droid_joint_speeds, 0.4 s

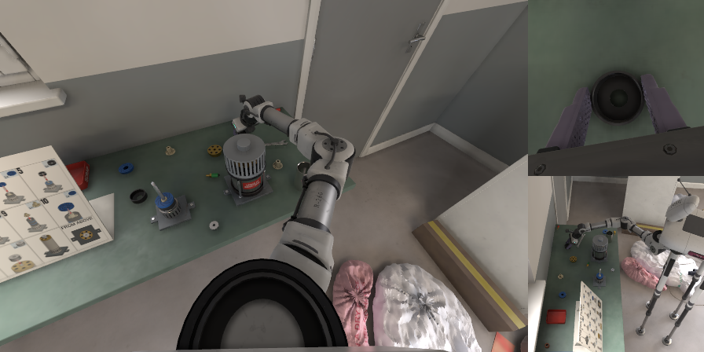R joints 32 86 -97 68 -92 48 2, 975 92 27, 46 32 -83, 57 -82 0, 50. Torso joints 610. Base. Camera 247 -1 596, 63 -1 -78, -2 -100 0

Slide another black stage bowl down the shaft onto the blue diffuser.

[0.23, 0.27, 0.12, 0.53, 0.08, 0.18, 0.16, 0.63, 0.000, 0.000, 0.000, 0.000]
